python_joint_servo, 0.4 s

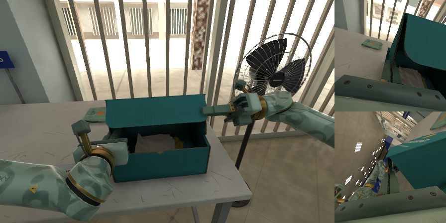R joints 85 56 -65 88 -36 73 -54, 571 -165 236, 0 100 -1, 67 0 -75, 4. L joints 111 31 -108 126 43 -109 142, 608 95 155, 97 -3 -23, -2 -100 3, 2. Torso joints 189. Base. Head -8 30. Camera 226 -13 445, 86 -12 -50, -14 -99 0
right.servo_j([1.492, 0.978, -1.141, 1.534, -0.629, 1.266, -0.938])
right.gripper.move(0.004)
left.servo_j([1.929, 0.545, -1.886, 2.195, 0.742, -1.899, 2.477])
left.gripper.move(0.002)
torso.move(0.189)
base.move(0.000, 0.000, 0.000)
head.move(-0.140, 0.522)

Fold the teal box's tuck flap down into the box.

right.servo_j([1.446, 0.950, -1.094, 1.504, -0.654, 1.286, -1.143])
right.gripper.move(0.000)
left.servo_j([1.929, 0.544, -1.884, 2.193, 0.751, -1.902, 2.477])
left.gripper.move(0.000)
